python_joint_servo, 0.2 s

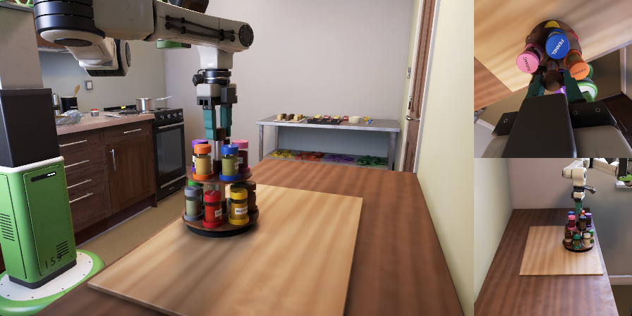R joints 58 96 -90 127 -85 86 -94, 653 25 254, 0 1 -100, -29 -96 -1, 43. Torso joints 474. Base. Camera 1017 -684 386, -39 89 -24, 92 40 -1
arm.servo_j([1.010, 1.674, -1.564, 2.208, -1.482, 1.508, -1.649])
arm.gripper.move(0.043)
torso.move(0.474)
base.move(0.000, 0.000, 0.000)

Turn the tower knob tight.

arm.servo_j([1.005, 1.659, -1.552, 2.208, -1.488, 1.529, -2.137])
